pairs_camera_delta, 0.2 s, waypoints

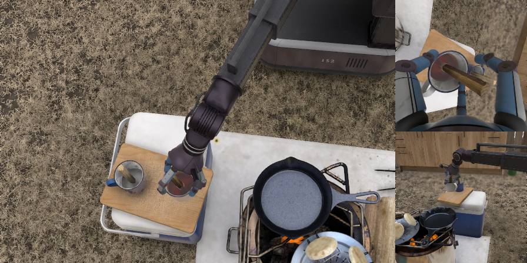R -65 141 1409, -35 67 65, -91 -39 -9, 79, tips 0 -55 147, 32 19 145, -43 26 147. Camera 1896, -9 -32 -94

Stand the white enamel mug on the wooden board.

position x=-27 y=-3 z=+4 rotation rx=+0.6 ry=+0.4 rz=+2.3 grip=-15 thumb thumb_x=+0 thumb_y=+7 thumb_z=+0 index index_x=+0 index_y=+0 index_z=+0 middle middle_x=+9 middle_y=-10 middle_z=-1
